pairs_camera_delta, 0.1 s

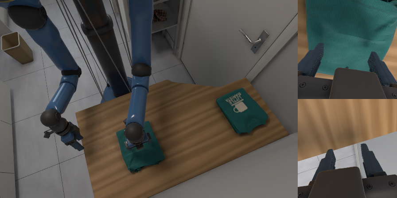R -349 223 904, 27 65 71, 33 63 -70, 55. L -50 227 908, 4 43 90, -93 35 -12, 94. Base. Camera 987, -4 -43 -90

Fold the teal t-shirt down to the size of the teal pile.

R: position x=+0 y=+0 z=+0 | L: position x=+1 y=+4 z=+9 rotation rx=+0.0 ry=+0.0 rz=+0.1 | base forward=+0 left=+0 turn_left=+0.0
